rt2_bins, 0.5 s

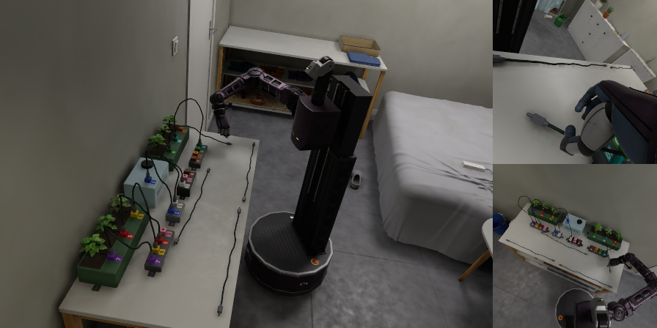R 411 -248 66, -1 0 -100, -19 98 1, 14, tips 14 21 91, 14 58 91, 6 37 62, -8 34 55, -18 33 50. Base. Camera 857 1397 1075, -28 -78 -57, -96 26 12

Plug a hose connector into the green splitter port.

0 123 126 123 126 137 127 212 128 128 128 128 128 128 128 128 128 128 128 128 128 128 128 128 128 128
